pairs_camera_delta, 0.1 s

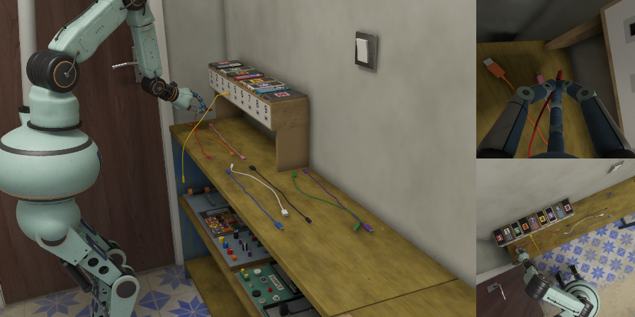R -147 -202 2177, 66 28 70, 75 -25 -61, 0, tips 0 -6 148, 5 4 147, -6 5 148. Base. Camera 1460, -5 -93 -37

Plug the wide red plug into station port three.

position x=-16 y=-26 z=-16 rotation rx=-0.5 ry=+2.0 rz=-0.8 grip=+1 thumb thumb_x=+0 thumb_y=+9 thumb_z=-5 index index_x=-10 index_y=-7 index_z=-6 middle middle_x=+10 middle_y=-7 middle_z=-6
